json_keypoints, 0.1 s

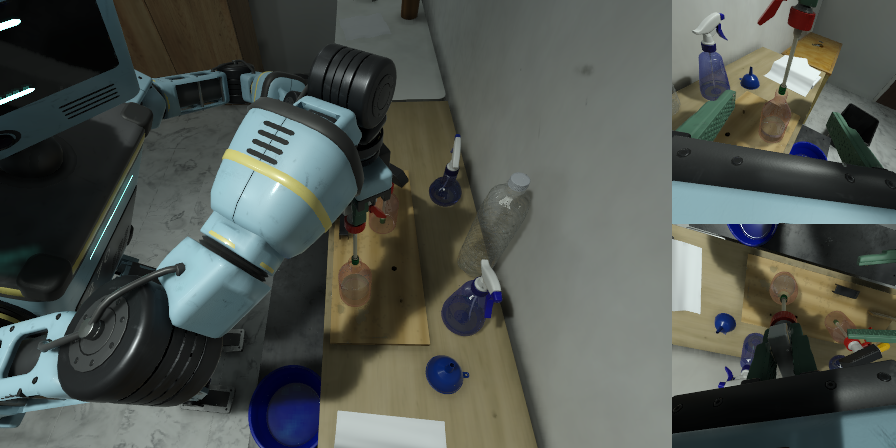R 570 -6 304, 1 0 -100, -46 89 0, 16. L 530 106 212, 34 -91 -26, -94 -35 0, 104. Base. Camera 572 -330 720, -6 58 -81, 100 3 -5
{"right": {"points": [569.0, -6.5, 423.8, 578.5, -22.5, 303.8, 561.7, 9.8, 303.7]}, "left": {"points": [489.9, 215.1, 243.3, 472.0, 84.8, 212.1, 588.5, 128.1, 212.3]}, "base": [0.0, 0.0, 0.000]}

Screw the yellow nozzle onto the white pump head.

{"right": {"points": [568.8, -6.4, 401.9, 574.6, -15.4, 281.9, 565.2, 2.8, 281.9]}, "left": {"points": [489.8, 215.2, 243.3, 471.9, 84.9, 212.1, 588.5, 128.2, 212.3]}, "base": [0.0, 0.1, 0.000]}
